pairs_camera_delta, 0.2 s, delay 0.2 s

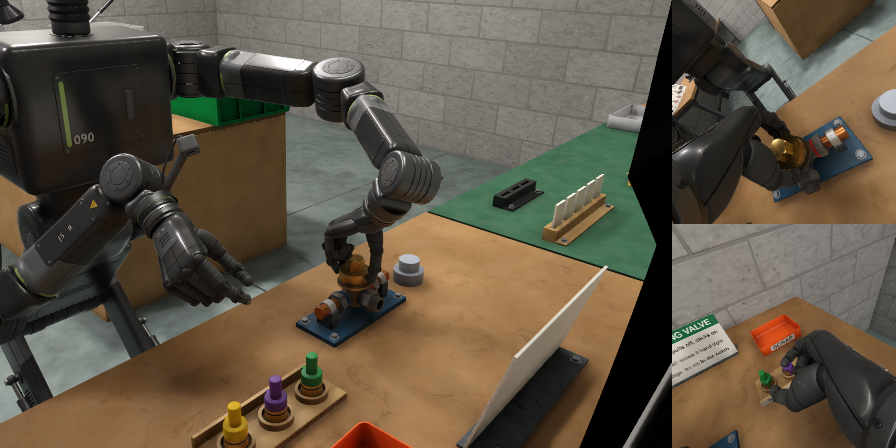R -125 87 791, 75 58 31, 6 41 -91, 19, tips 15 23 124, 15 70 125, 6 44 75, -10 40 66, -22 39 59. L 32 78 999, -2 91 41, 77 27 -58, 50, tips 15 -13 125, 24 -78 126, 6 -78 126, -10 -41 66, -21 -39 60. Base. Camera 563, 2 -91 -40

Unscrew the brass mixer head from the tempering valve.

R: position x=+0 y=+0 z=+0 rotation rx=-0.1 ry=+0.0 rz=+0.0 grip=+1 thumb thumb_x=+0 thumb_y=+0 thumb_z=+0 index index_x=+0 index_y=+0 index_z=+0 middle middle_x=+0 middle_y=-1 middle_z=+0 ring ring_x=+0 ring_y=+0 ring_z=+1 little little_x=+0 little_y=+0 little_z=+0 | L: position x=+1 y=-1 z=+0 rotation rx=+0.3 ry=-9.2 rz=-3.9 grip=-18 thumb thumb_x=+2 thumb_y=-25 thumb_z=-5 index index_x=-1 index_y=+12 index_z=-2 middle middle_x=+0 middle_y=+13 middle_z=-4 ring ring_x=+0 ring_y=+0 ring_z=-3 little little_x=+1 little_y=+0 little_z=-3 | base forward=+0 left=+0 turn_left=+0.0
